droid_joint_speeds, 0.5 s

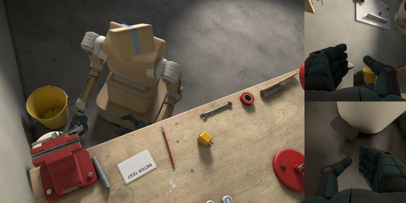R joints 2 8 89 11 -29 65, 453 -289 44, 58 3 -82, 33 -92 20, 20, tips 0 -24 180, 43 23 184, 14 23 184, -14 23 184, -43 23 184. L joints 2 11 103 132 -75 -21, 417 75 457, 31 -84 45, -94 -34 0, 50, tips 0 39 180, 43 -36 184, 14 -36 184, -14 -36 184, -43 -36 184. Torso joints 28. Camera 916 290 1707, -51 -7 -86, -34 93 13

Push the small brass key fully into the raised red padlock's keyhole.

[0.01, 0.03, 0.05, 0.62, -0.33, -1.00, 0.88, 0.000, 0.000, 0.000, 0.000, 0.000, 0.000, 0.000, 0.000, 0.000, 0.000, 0.000, 0.000, 0.000, -0.006, -0.001, 0.00, 0.00, 0.00, 0.00, 0.00, 0.00, 0.68, 0.000, 0.000, 0.000, 0.000, 0.000, 0.000, 0.000, 0.000, 0.000, 0.000, 0.000, 0.000, 0.000, 0.000, 0.000, 0.000]
